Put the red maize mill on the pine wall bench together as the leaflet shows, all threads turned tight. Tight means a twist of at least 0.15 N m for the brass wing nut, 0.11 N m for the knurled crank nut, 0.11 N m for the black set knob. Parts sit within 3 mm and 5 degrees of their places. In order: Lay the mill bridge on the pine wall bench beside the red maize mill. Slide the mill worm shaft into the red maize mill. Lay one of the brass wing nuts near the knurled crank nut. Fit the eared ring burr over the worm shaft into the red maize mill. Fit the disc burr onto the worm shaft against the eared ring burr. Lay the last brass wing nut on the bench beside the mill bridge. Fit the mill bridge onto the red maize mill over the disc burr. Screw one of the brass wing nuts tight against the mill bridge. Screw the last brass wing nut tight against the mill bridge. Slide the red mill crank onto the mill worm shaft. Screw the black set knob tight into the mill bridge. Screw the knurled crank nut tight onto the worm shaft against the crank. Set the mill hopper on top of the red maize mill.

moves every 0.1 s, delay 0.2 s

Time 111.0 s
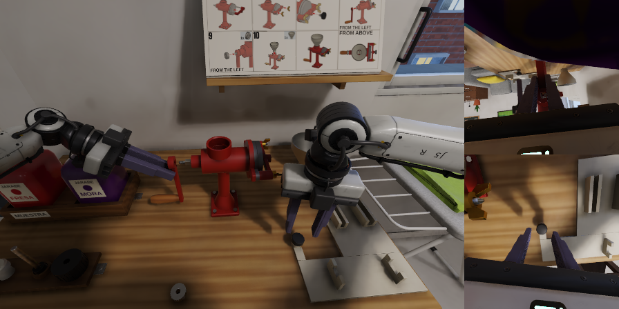C538 R539604315500600500598500482046e610542290 L464587344585553507492500600017e384555268 E494538

R500508500e501501499
R500521501e501505499
R501526501
R500522500
R500514500
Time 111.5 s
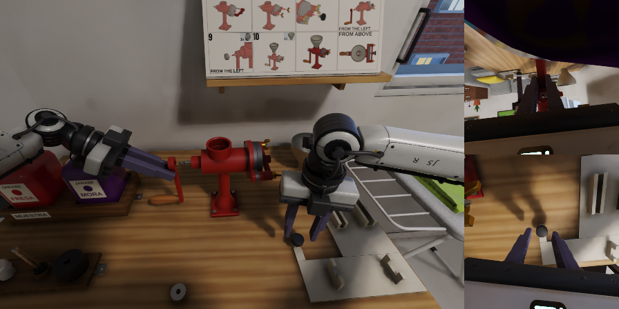C538 R539611315500600500598500482046e610544290 L464587344585553506492500600017e384555268 E494538

hold
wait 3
R500500500500500500460
R500500500500500500460
R500500499500500500460
hold
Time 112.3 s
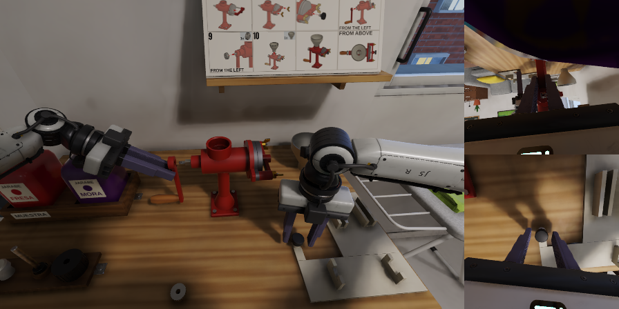C538 R539615315500600500598500482046e610545289 L464587344585553507492500600017e384555268 E494538

R500500500500500500460
hold
R500497500
R500488500
R500479502499500502500
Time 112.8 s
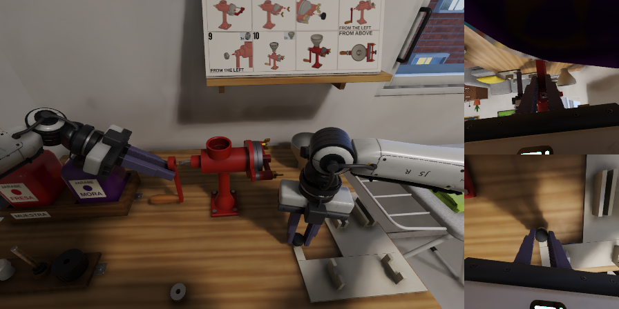C538 R539615315500600500598500482028e610545289 L464587344585553507492500600017e384555268 E494538

R499476507497501510500
R498478513496503519500
R499482518495503525500
R498486520494503527500
R497487520494504527500
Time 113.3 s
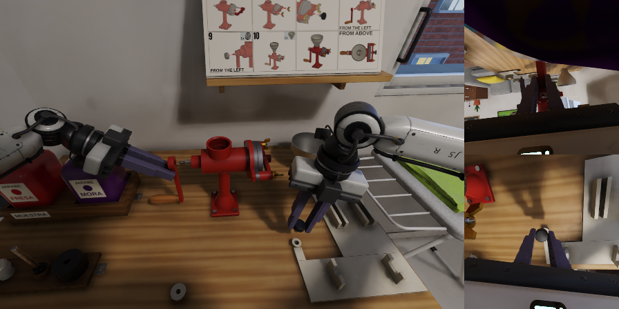C538 R539603320475597494595523479027e618544282 L464587344585553507492500600017e384555268 E494538

R497486521495504527500
R497484521495504527500
R496483521495504527500
R495482521495504527500
R493481521494504527500
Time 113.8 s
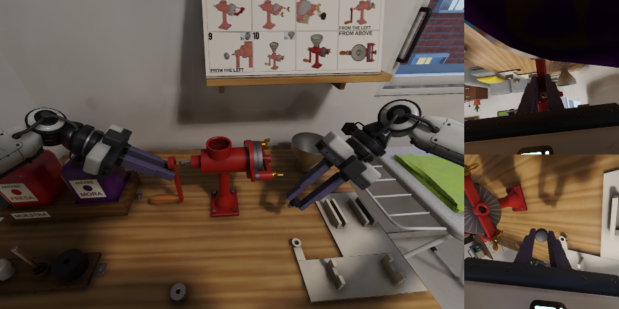C538 R537595332430571488570564468027e623550275 L464587344585553507492500600017e384555268 E494538

R492480521494504527500
R491480521494504527500e488518509
R491479521495504527500
R492478521495504526500
R494481518495503522500
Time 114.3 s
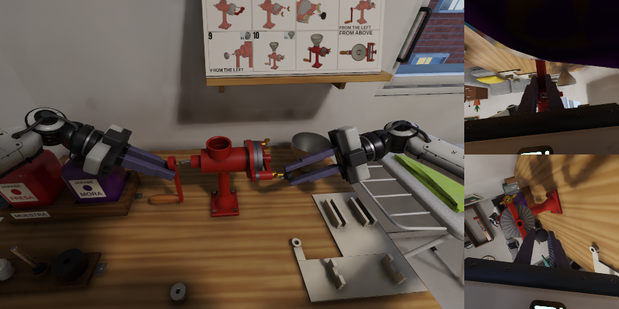C538 R533584344404526489528585456027e617560279 L464587344584553507492500600017e384555268 E494538

R495487513496502517500
R497493507498501509500
hold
hold
R500500499500500500500
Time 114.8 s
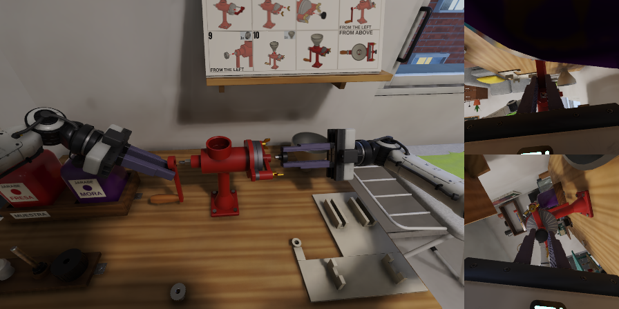C538 R531578350400500491504587450027e610567282 L464587344585553507492500600017e384555268 E494538

hold
R498500499
R496499499
R496499499
R496500499
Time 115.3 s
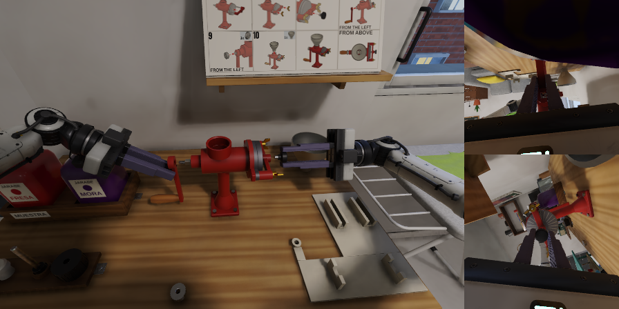C538 R530578349400500491504587450027e610567282 L464587344585553507492500600017e384555268 E494538

R496500499
R495500499
R495500499
R495500499
R496500500
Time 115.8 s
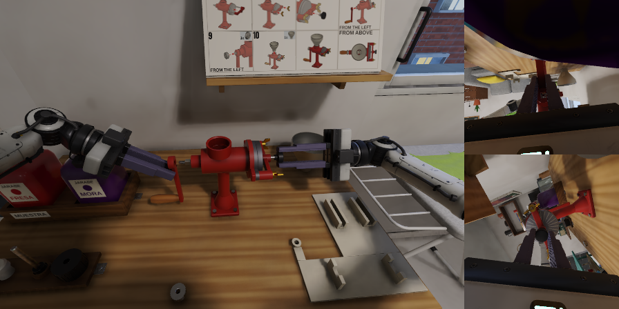C538 R528578349400500491504587450027e610567282 L464587344585553506492500600017e384555268 E494538

R496499500
R496499500
R495499500
hold
R495499500500500501500
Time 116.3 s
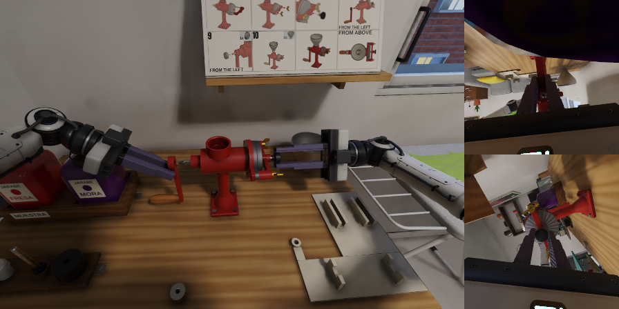C538 R526578349400500491505587450028e610567282 L463587344584553507492500600017e384555268 E494538

hold
hold
R499500500500500500500
hold
hold
hold
R500500500
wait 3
R500500500500500500510
R500500500500500500505
hold
hold
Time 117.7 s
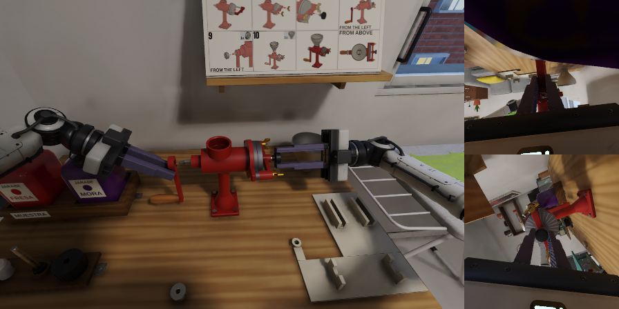C538 R527578349400500491505587450028e610567282 L464587344585553507492500600017e384555268 E494538

hold
R500503506
R500507514
R500500509500501500500
R500487496
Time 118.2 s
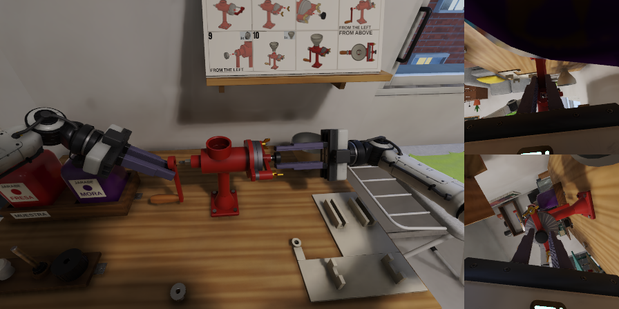C538 R527580352400500491505587450033e607568285 L464587344585553507492500600017e384555268 E494538

R502483483
R503486476
R502498486
R500513502
R498517517
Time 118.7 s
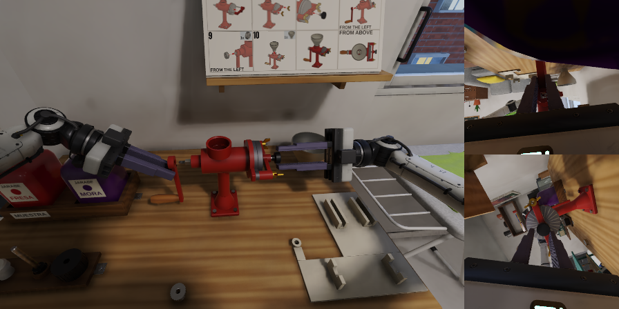C538 R528576346400501492504587451033e614567279 L464586344585553507492500600017e384555268 E494538

R498512524
R499500514
R500485497
R502484483
R502486476e523494481
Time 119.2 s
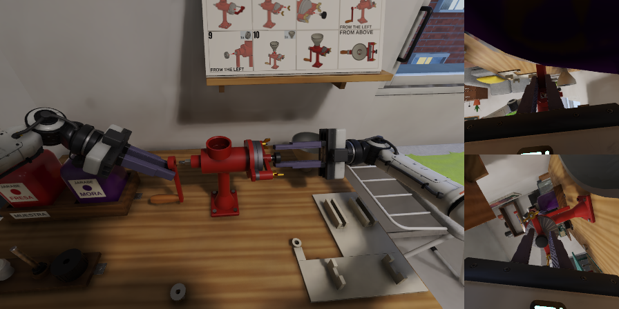C538 R527579351400501492505586450034e608568283 L464587344585553506492501600017e384555268 E494538

R502498485e512498489
R500513502e494505503
R499517517e482507514
R498512524e477503520
R499500514e488498513
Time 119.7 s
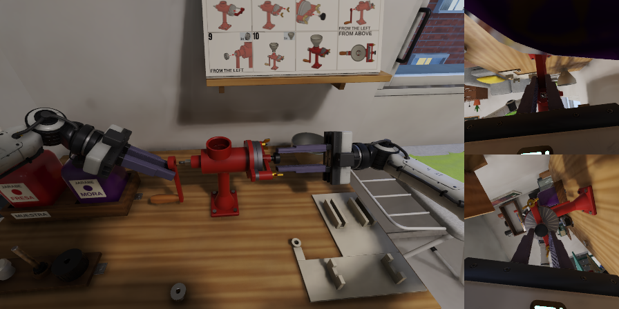C538 R527579349400499492503587451034e610568282 L464587344585553507492500600017e384555268 E494538

R500485497e507494497
R501484483e519494486
R502486476
R502498486
R500513502
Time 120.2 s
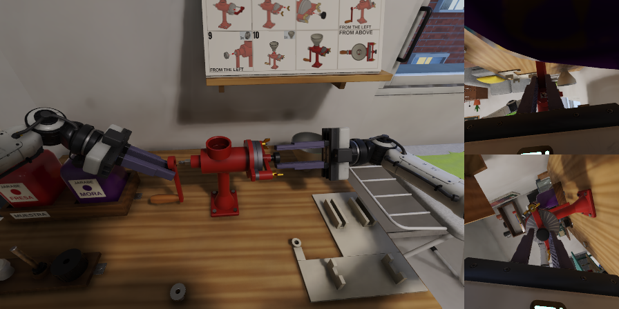C538 R527576346400501492505587450033e613567279 L464587344585553506492500600017e384555268 E494538

R498517517
R498512524
R499500514
R500485497
R501484483
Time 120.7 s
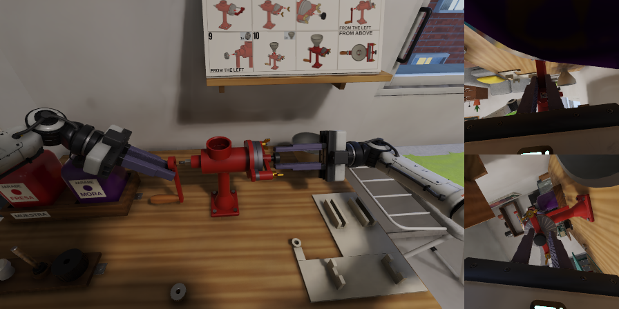C538 R527580352400500492504587450033e607568284 L464587344585553506492500600017e384555268 E494538

R502486476
R502498485
R500513502
R498517517
R498512524
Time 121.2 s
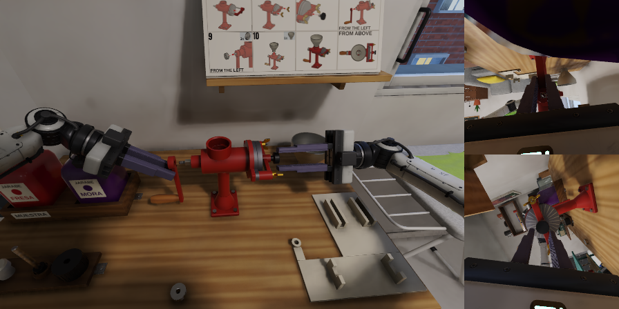C538 R527578347400500492503587451034e612568280 L464587344585553507492500600017e384555268 E494538

R499500514
R500485497e508491499
R501484483
R502486477
R502498486
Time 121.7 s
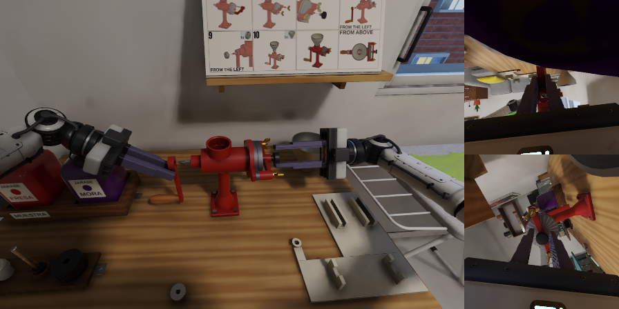C538 R527577349400501492505586450034e611567281 L464587344585553506492500600017e384555268 E494538

R500513502
R498517516
R498512524
R498500514
R499485497
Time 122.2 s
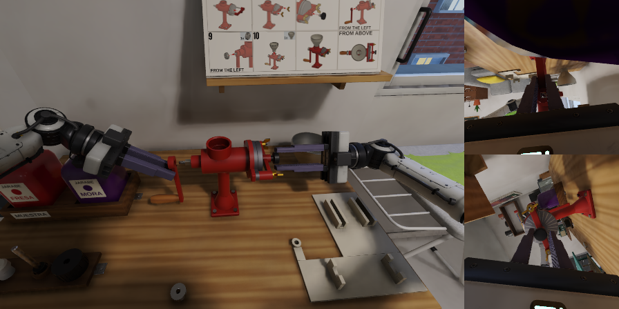C538 R527580352400500492504587450033e607569284 L464587344584553507492500600017e384555268 E494538

R502484483
R503486477
R502498485
R500513501
R498518517
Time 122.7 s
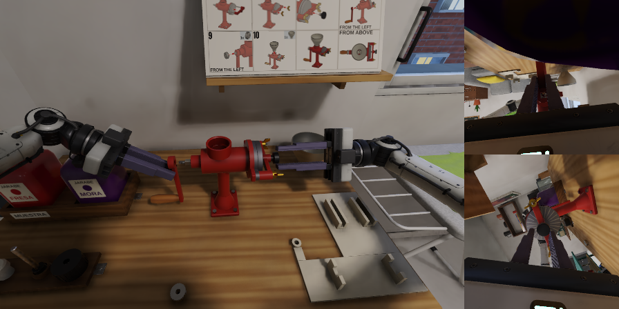C538 R527576345400500492504587451033e614567279 L464586344585553507492500600017e384555268 E494538

R498513525
R498501515e489495514
R499486498
R502484483
R502484474
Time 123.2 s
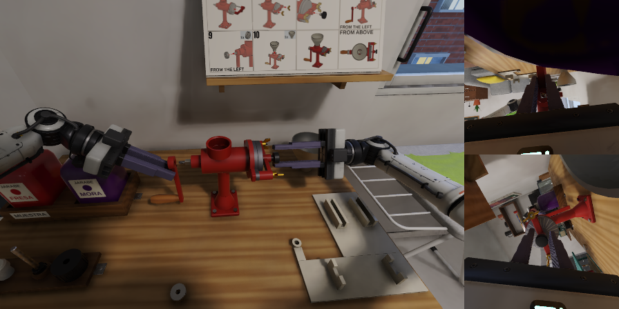C538 R527579351400501492505586450034e608567283 L464587344585553506492501600017e384555268 E494538

R501496483
R499512499500499502500
R498514509
R497504509
R497501506
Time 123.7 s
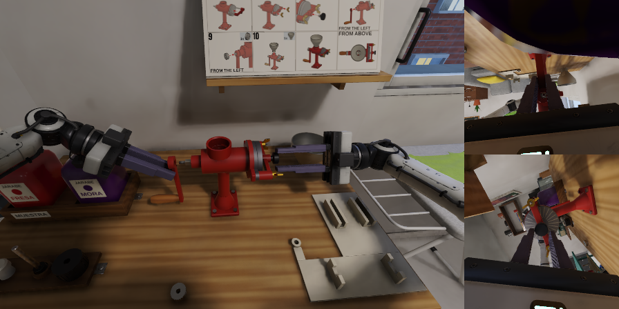C538 R527578347400499492503587451034e611569281 L464587344584553507492500600017e384555268 E494538

R498499503
hold
hold
R500500500500500500467
hold
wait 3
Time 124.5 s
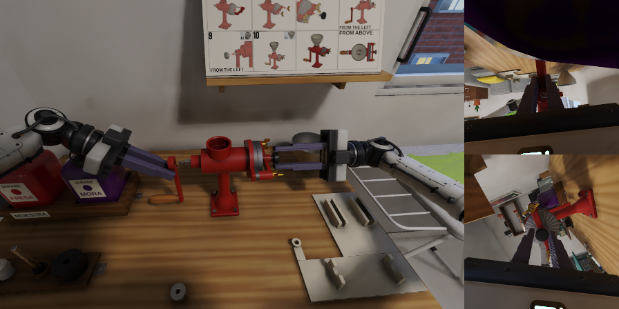C538 R526578349400500492504587450033e610568282 L464587344585553507492500600017e384555268 E494538

hold
hold
R500499500489500499500
R500499500474500498500
R500499500460500497500
R500499500452500496500e503489503
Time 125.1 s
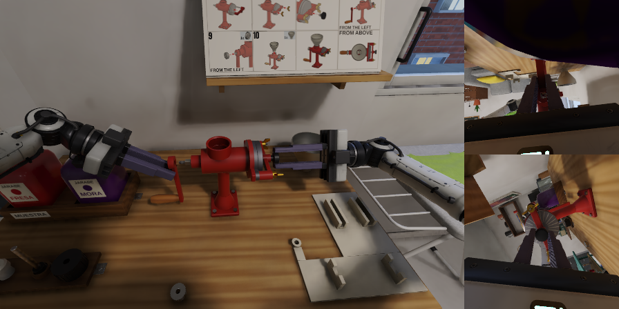C538 R526578349400500492505581442028e610568282 L464587344585553506492500600017e384555268 E494538

R500499500448500496500
R500500500447500496500
R499500500448500496500
R499501499451500496500
R499501499455500497500e502491503
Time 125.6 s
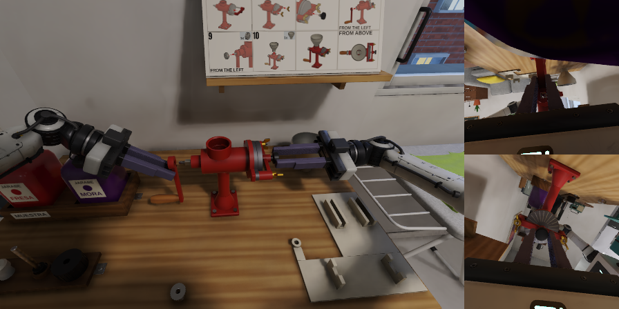C538 R526578349400500492508506401028e611563283 L464587344585553507492500600017e384555268 E494538

R499501499459500497500
R499500498471499498500
hold
R498500498
hold
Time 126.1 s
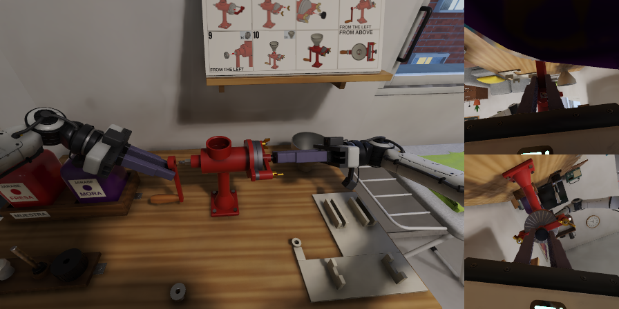C538 R526578349400499492507443418028e612560284 L464586344585553506492500600017e384555268 E494538

hold
L507499500
L517498500501499501500
L518498500502499501500
L511499501
L506500501
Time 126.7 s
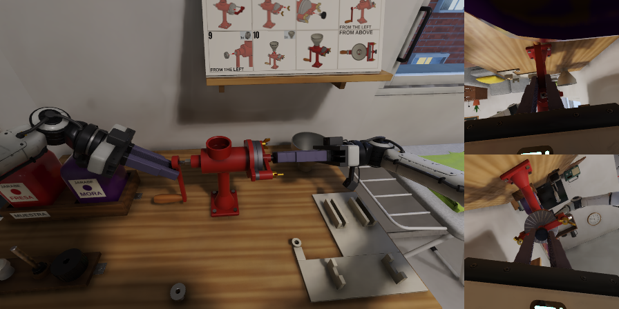C538 R526578349400499492507443418028e612560284 L468586344584554508491499600017e385555269 E494538

L505500500
L507499500
L510499500
L508499500
hold
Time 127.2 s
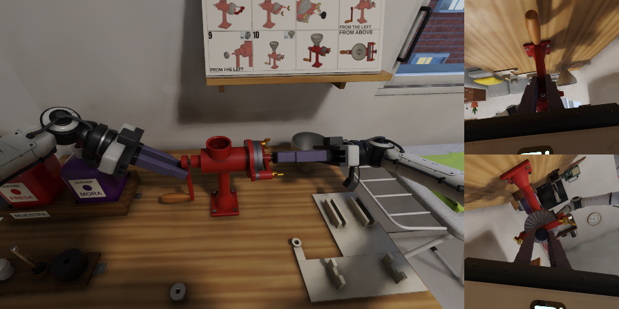C538 R526578349400499492507443418028e612560284 L472586345584554508491499600017e387555270 E494538

hold
R500500500500500500500
hold
hold
hold
R500500500500500500518 L501499500500500500529
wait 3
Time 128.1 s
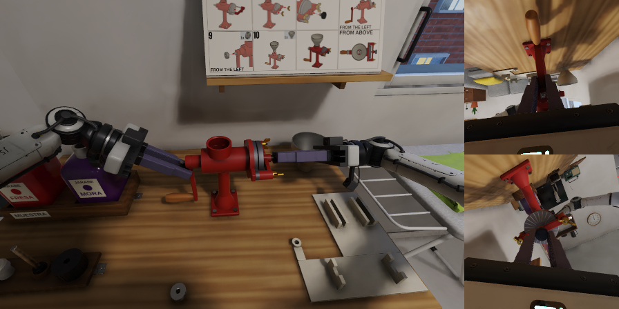C538 R526578349400499492507443418029e612560284 L474586345584554508491499600017e387555271 E494538

hold
hold
R501500500 L498500499
R509500500499500500500 L490495499
R517499500500499499500 L481491497
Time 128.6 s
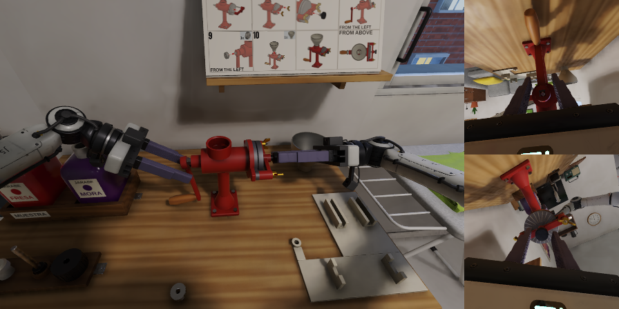C538 R526578349400499492507443418046e612560284 L474586345584554508491499600046e387555271 E494538

R520497496507495496500 L476497487500501501500
R518494492515491492500 L476506475500503503500
R511493489521489488500 L485515464500504505500
R505493486523487486500 L496521456500506507500
R503492485523486486500 L502523452500507508500
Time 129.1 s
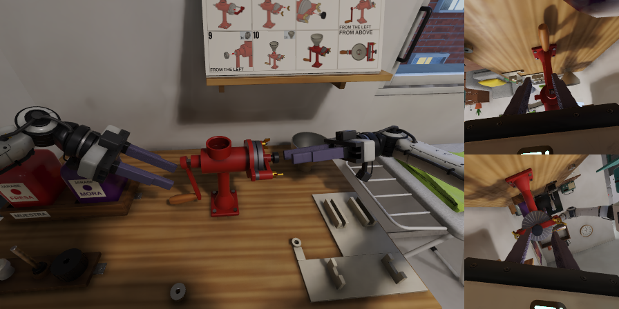C538 R535576346402513482511459410046e613555285 L463587335582557506494498600046e379554262 E494538

R503492487523486486500 L504521452500507508500
R502492488523486485500 L505520452499508508500
R502492488523486485500 L505521451499508508500
R502493489523486486500 L505521452499507508500e492494486
R501493490523485486500 L505519453500507508500
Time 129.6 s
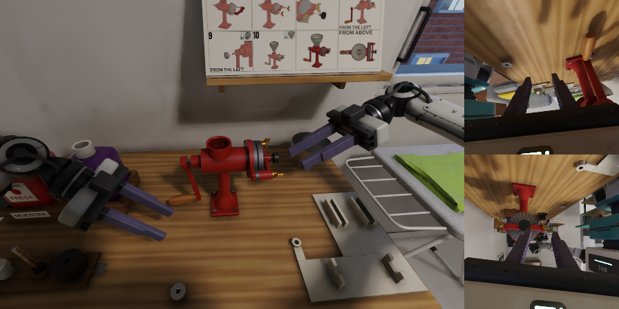C538 R537571339418549472530495405046e614543286 L465599308572569496508498600046e372553251 E494538

R498494492523485486500e500478500 L504516460500507507500
R496495493523485486500 L502513469499505505500
R494496495523485485500 L501507484
R491498497522486485500 L500503495500501501500
R488498500522485486500 L500500500
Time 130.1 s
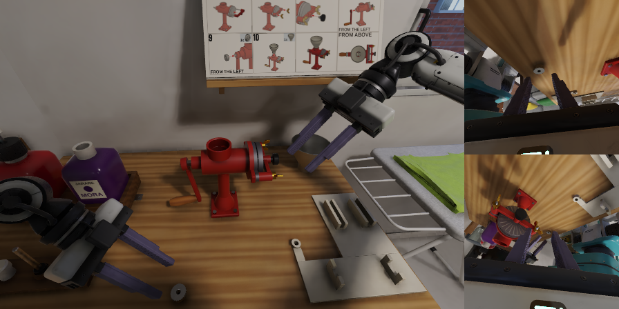C538 R535569335443580481558523422046e614534287 L467608290564576489517500599046e370552246 E494538

R487498500521484485500
R486498501521485485500
R485498502522485485500
R484498502522485486500
R484497502521485486500e485483506
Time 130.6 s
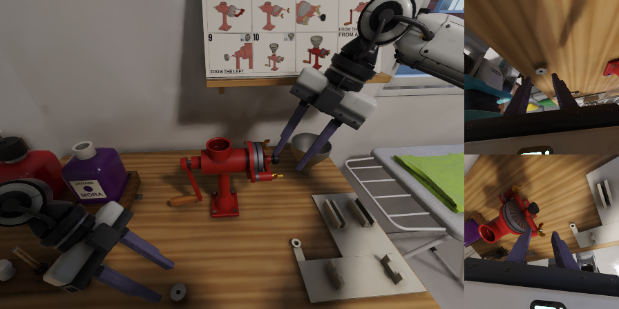C538 R528568335470595506584529454046e607526291 L467608290563577489518500598046e370552246 E494538

R484497503521484485500
R483495503522484485500
R483495503522485485500
R484495503521485486500
R485495502518487488500
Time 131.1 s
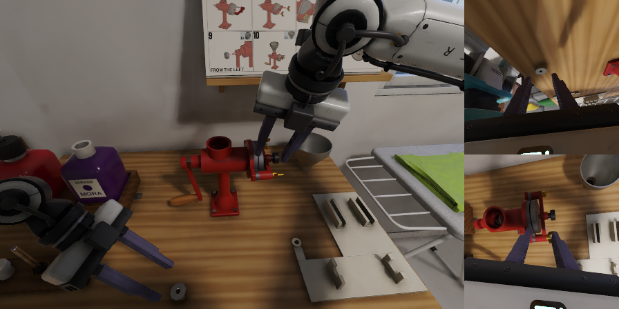C538 R519565337491591540599514491046e598516294 L467607290563577489518500598046e370552246 E494538

R489496501514490491500
R494498501507495495500
hold
R500500500500500500500
hold
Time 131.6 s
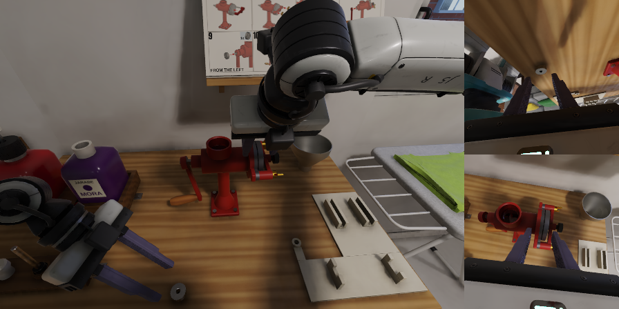C538 R514564338496582557600500508046e592513296 L467607290563577489518500598046e370552246 E494538

R500501501 L501501499
R500507506 L504508499
R500514510 L508515499
R499517512 L511520498499500500500
R499516511 L513521498
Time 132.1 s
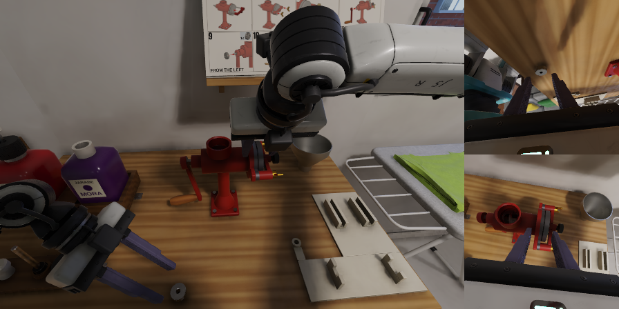C538 R514567340496582557600500508046e592515297 L469610289563577489518500598046e371553247 E494538

R499510506 L511517498
R500503502 L509511498
hold
R500500500
L500500501
